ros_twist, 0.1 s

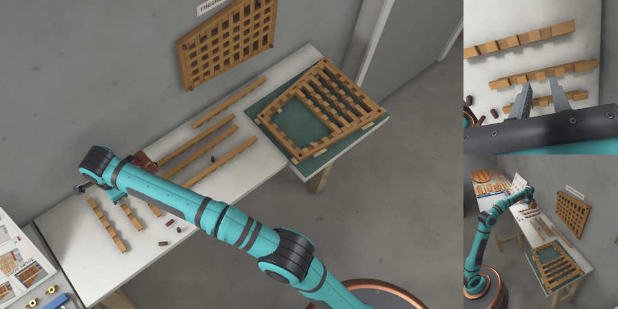R 923 306 70, 0 0 -100, 99 -12 0, 31. Camera 268 433 1419, 33 -32 -89, -70 -71 -1

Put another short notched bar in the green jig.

twist: {linear: {x: 0.000, y: -0.001, z: -0.087}, angular: {x: 0.00, y: 0.00, z: 0.00}}
gripper: {position: 0.031}
